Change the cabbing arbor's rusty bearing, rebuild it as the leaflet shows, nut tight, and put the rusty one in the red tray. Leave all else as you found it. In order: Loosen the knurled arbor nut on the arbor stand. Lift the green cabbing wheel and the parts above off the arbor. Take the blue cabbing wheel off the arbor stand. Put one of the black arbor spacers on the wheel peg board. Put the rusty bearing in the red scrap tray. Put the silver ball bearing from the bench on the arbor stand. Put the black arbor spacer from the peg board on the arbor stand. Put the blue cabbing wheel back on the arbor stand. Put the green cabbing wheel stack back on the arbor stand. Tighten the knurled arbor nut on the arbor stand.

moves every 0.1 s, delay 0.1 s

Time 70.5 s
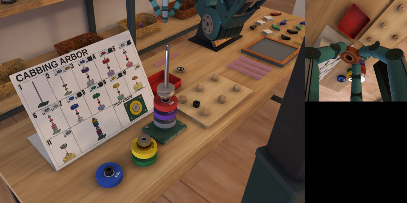C538 R511598492500600500581500441032t500471653i513508648m475515652e546578432

R499548499502505502500
R498548499503505502500
R498548499503505501500
R499547500503505501500
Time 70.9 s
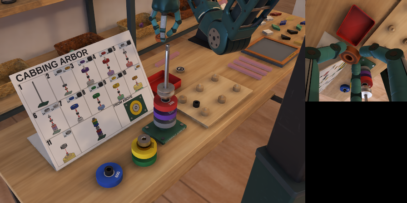C538 R510617492498600503576504435032t500471653i513508648m475515652e549584422

R499544500
R499540499501502501500
R499538499501501501500
R500537500
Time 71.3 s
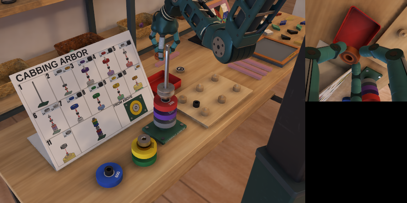C538 R510635492498600505573505432032t500471653i513508648m475515652e551586417

R500536500
R501535500
R500535500
R500534500
